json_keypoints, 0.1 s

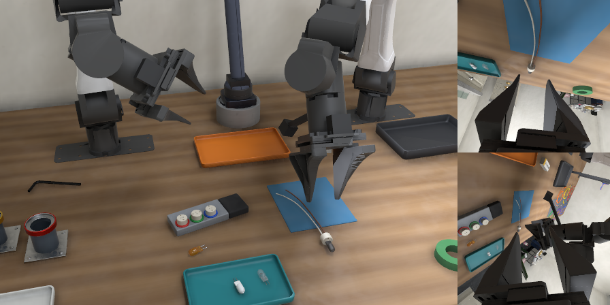R 274 -144 981, 5 81 -59, -41 55 73, 50. L 389 38 861, 57 -6 -82, 3 100 -5, 44. Camera 925 -234 1301, -83 19 -53, 23 97 -1
{"right": {"points": [267.7, -241.5, 1051.6, 288.5, -163.8, 955.9, 259.7, -125.2, 1006.7]}, "left": {"points": [320.9, 44.3, 959.5, 389.6, 69.5, 859.1, 388.0, 5.6, 862.4]}}

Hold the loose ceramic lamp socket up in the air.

{"right": {"points": [273.0, -234.5, 1053.9, 298.6, -155.7, 960.3, 260.7, -119.4, 1006.5]}, "left": {"points": [326.5, 38.5, 942.7, 399.5, 67.7, 846.5, 395.9, 3.5, 845.8]}}
